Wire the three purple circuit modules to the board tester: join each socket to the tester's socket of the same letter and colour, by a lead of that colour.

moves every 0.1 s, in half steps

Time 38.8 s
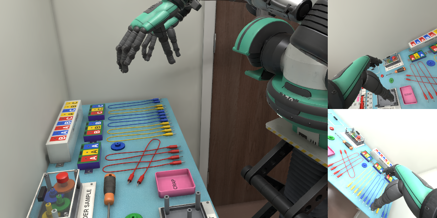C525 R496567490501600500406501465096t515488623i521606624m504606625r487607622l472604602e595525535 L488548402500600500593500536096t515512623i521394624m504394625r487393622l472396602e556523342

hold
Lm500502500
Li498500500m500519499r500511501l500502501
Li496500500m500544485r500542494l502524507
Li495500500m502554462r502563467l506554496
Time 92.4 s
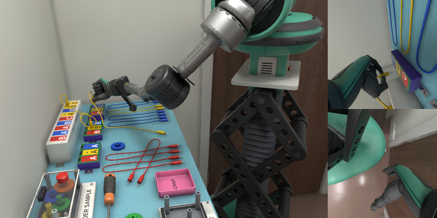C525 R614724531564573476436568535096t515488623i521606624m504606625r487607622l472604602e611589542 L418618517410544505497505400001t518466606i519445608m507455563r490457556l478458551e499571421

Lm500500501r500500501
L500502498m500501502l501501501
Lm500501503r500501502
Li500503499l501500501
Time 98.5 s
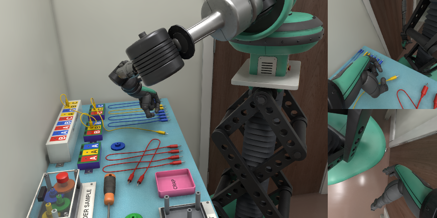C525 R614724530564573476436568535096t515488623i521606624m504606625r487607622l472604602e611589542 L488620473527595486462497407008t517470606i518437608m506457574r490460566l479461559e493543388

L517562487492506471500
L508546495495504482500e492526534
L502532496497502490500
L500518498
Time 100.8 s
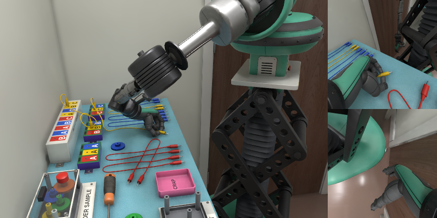C525 R614724530564573476436568535096t515488623i521606624m504606625r487607622l472604602e611589542 L492637473541589481459500409001t518466606i518442608m506457574r490460566l479461559e492553398

Lt500499498i501502498m500500499r500500498l500500499
Lt500496497i501504497m500500497r500500497l500500497
Lr500500497
Lt500497499i500504499m500500497r500500497l501500497
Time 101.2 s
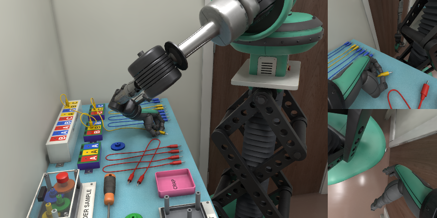C525 R614724531564573476436568535096t515488623i521606624m504606625r487607622l472604602e611589542 L492637472541589481459500409000t518465605i519443606m506457571r490460563l479461557e492553398

Lt500499500i500502500m500500497r500500497
Lm500500497r500500497l500499498
Lt500498500m500500497r500500497l500499498
Lt500497499i500503499m500500497l500499498
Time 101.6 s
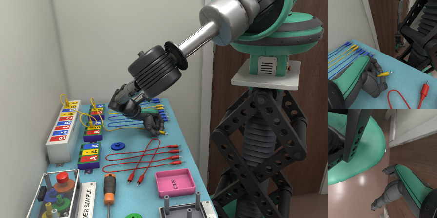C525 R614724531564573476436568535096t515488623i521606624m504606625r487607622l472604602e611589542 L492637472541589481459500409001t518465605i519443607m507456567r490460559l479460554e492553398

L500496500t501496498i501504498m500500497r500499498l500499498
L500484500500498502500t501495498i501505498m500500497l500499498
L496466502500496506500t501496498i501504498m500499498r500499498
L494448504499492514500t500498499i500502499
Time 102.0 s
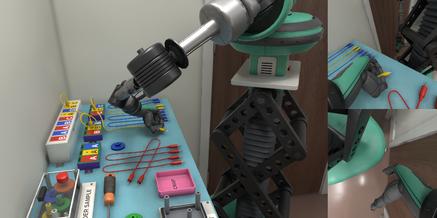C525 R614724530564573476436568535096t515488623i521606624m504606625r487607622l472604602e611589542 L491633473539590482461498408001t518465605i519443607m507456564r491459557l479459552e492551396

L484432507500488524500m500499500r499499499
L469416512500486534500m500500501r499499501l500500501e499442458
L453410521499482540500m500500502e496442468
L436412530499480544500m500500501e493450482
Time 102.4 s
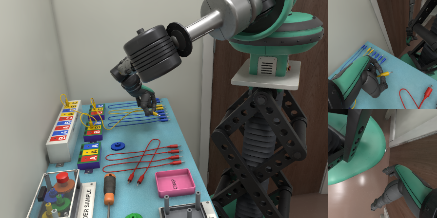C525 R614724530564573476436568535096t515488623i521606624m504606625r487607622l472604602e611589542 L482616476516598485474489404001t518465605i519443607m507456565r490458558l478458552e492540388

L422422535499480546500t500497499i500503499
L409430538501480546500i501504498m500500499r500499499l500500499
L405442542501478546500m500500498r500499498
L401452544499478548500t501496498
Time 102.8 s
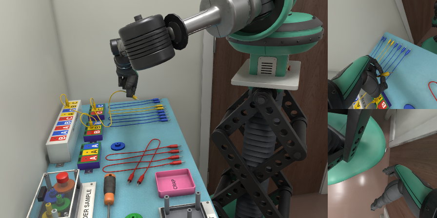C525 R614724531564573476436568535096t515488623i521606624m504606625r487607622l472604602e611589542 L462602484485598485493484402001t518465606i519443607m507455564r490457557l478458552e489534389

L397460545499478548500t501495498
L395468545499478548500i501505498
L393474545499480548500t501494498
L391482545499480550500i501506497e478508559
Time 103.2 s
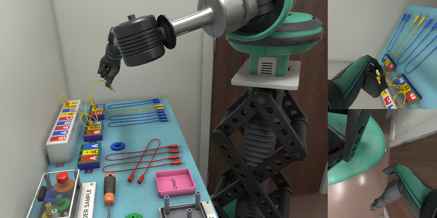C525 R614724531564573476436568535096t515488623i521606624m504606625r487607622l472604602e611589542 L439595493456587479514484402000t518465606i519443607m507455563r490457556l478458551e484535398

L389488545501480550500t500493497
L389496545501478550500m500499499
L389506543499478548500
L387514541499480548500
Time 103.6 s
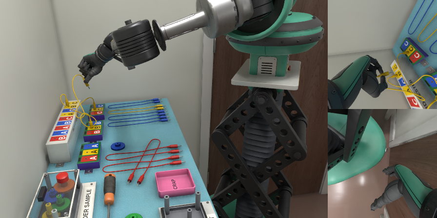C525 R614724530564573476436568535096t515488623i521606624m504606625r487607622l472604602e611589542 L414593502433568470534492406001t518465606i519443607m507455562r490457556l478458551e481539414

L395526535499480548500e504538594
L410542528499482544500e512540595
L435550520500486534500
L463556508498490524500
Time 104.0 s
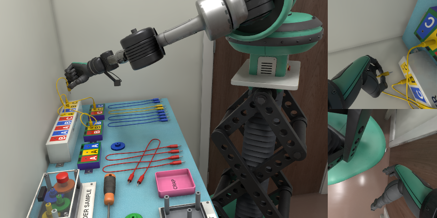C525 R614724531564573476436568535096t515488623i521606624m504606625r487607622l472604602e611589542 L396600507421548461546503411001t518465606i519443607m507455562r490457556l478458551e483547433

L486548501499494518500
L498538496
L500524496498498504500t501495498i500506498l500500499
Lt501497499i500504499
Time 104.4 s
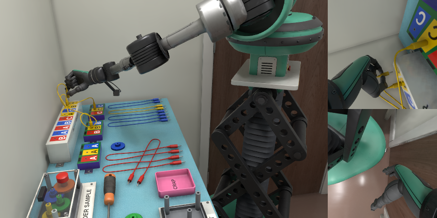C525 R614724531564573476436568535096t515488623i521606624m504606625r487607622l472604602e611589542 L395606507419542459547505412001t518465606i519443607m507455562r490457556l478458551e486552439

Li500503499m500501502r500500501l501500501
hold
Lm500501502r500501502l501501502
Lm500500502
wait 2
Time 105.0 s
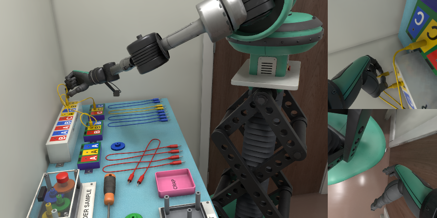C525 R614724531564573476436568535096t515488623i521606624m504606625r487607622l472604602e611589542 L395606507419542458548505412001t519465606i518443608m507456566r490458558l479459553e486552439

hold
L502504498
L502508496
L500508496
L500508498
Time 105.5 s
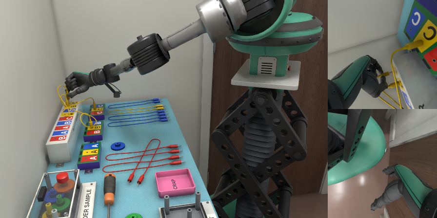C525 R614724531564573476436568535096t515488623i521606624m504606625r487607622l472604602e611589542 L395607506419542458548505412001t519465606i518443608m507455566r490458558l479459553e487552439

L502510500
L502510500
L500506500
hold
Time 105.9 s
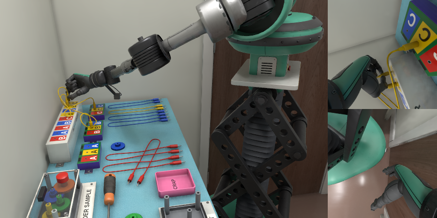C525 R614724531564573476436568535096t515488623i521606624m504606625r487607622l472604602e611589542 L395609506419542458548505412001t519465606i518443608m507455566r490458558l479459553e487553440

hold
hold
hold
L500506500t500494498i501506497l500500501
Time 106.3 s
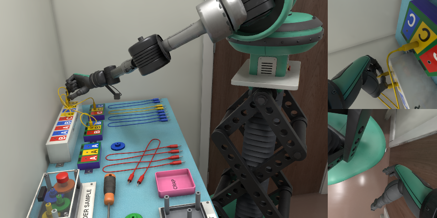C525 R614724531564573476436568535096t515488623i521606624m504606625r487607622l472604602e611589542 L395609506419542458548505412001t519465606i518443608m507455566r490458558l479459553e487553440

L498514500t501491495i502509494
L498518500t501489494i502511493m500500499r500499499l500499499
L498520498t502487493i503513492m500500498r500499498
L500522498t502485492i503515491l500499498
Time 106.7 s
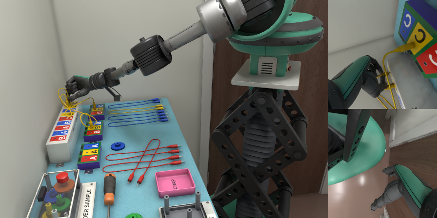C525 R614724531564573476436568535096t515488623i521606624m504606625r487607622l472604602e611589542 L395611506419542458548505412000t517464606i518443608m507455565r490457558l478459552e488554442

L502524498t504483490i504517489
L500526498t504481488i505519487m500500499r500500499
L500528498t504479487i505521485
L500528498t504478486i505522484
